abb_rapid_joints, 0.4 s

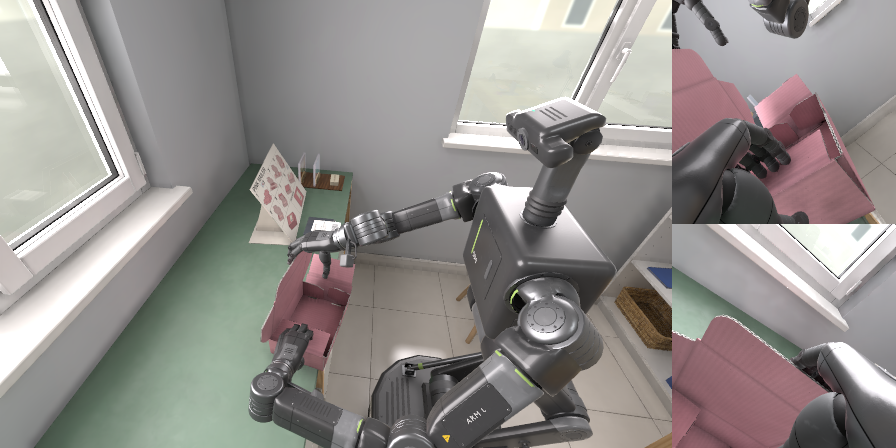R joints 60 5 -53 108 3 -114 59, 508 -5 1003, 24 -5 -97, 96 -16 25, 85, tips 15 -4 125, 21 97 126, 4 96 126, -13 97 122, -27 98 106. L joints 47 28 -40 61 112 -82 -89, 498 120 810, -6 -49 -87, 12 86 -49, 50, tips 15 -15 124, 21 -79 125, 4 -80 125, -13 -79 121, -27 -82 109. Torso joints 276. Base. Camera 378 580 1611, 8 -79 -61, -99 -13 3
T_ROB_R: MoveAbsJ [60.2,4.9,-52.7,108.1,3.5,-114.1,59.2], vmax, fine, tool0;
T_ROB_R: g_MoveTo 85.2;
T_ROB_R: Set_thumb [14.8,-3.6,124.7];
T_ROB_R: Set_index [20.8,96.9,125.5];
T_ROB_R: Set_middle [3.8,96.4,125.7];
T_ROB_R: Set_ring [-12.7,97.2,121.9];
T_ROB_R: Set_little [-27.3,97.9,105.7];
T_ROB_L: MoveAbsJ [47.4,28.4,-40.5,60.6,112.0,-82.1,-89.2], vmax, fine, tool0;
T_ROB_L: g_MoveTo 49.9;
T_ROB_L: Set_thumb [14.6,-14.5,124.3];
T_ROB_L: Set_index [20.9,-79.2,125.3];
T_ROB_L: Set_middle [4.1,-79.7,124.7];
T_ROB_L: Set_ring [-12.7,-79.5,121.5];
T_ROB_L: Set_little [-26.9,-81.7,109.5];
Set_torso [276.2];
Set_base [0.0,0.0,0.0];

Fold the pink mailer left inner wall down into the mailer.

T_ROB_R: g_MoveTo 84.9;
T_ROB_R: Set_thumb [14.8,-3.9,124.4];
T_ROB_R: Set_index [20.9,96.8,125.8];
T_ROB_R: Set_middle [3.9,96.6,125.7];
T_ROB_R: Set_ring [-12.7,97.4,121.9];
T_ROB_R: Set_little [-27.9,97.2,106.0];
T_ROB_L: MoveAbsJ [54.0,25.8,-49.7,61.7,97.9,-80.7,-82.3], vmax, fine, tool0;
T_ROB_L: g_MoveTo 45.4;
T_ROB_L: Set_thumb [14.7,-20.8,124.3];
T_ROB_L: Set_index [20.9,-79.4,125.3];
T_ROB_L: Set_middle [4.1,-81.7,125.7];
T_ROB_L: Set_ring [-12.7,-71.8,121.5];
T_ROB_L: Set_little [-27.7,-75.9,109.5];
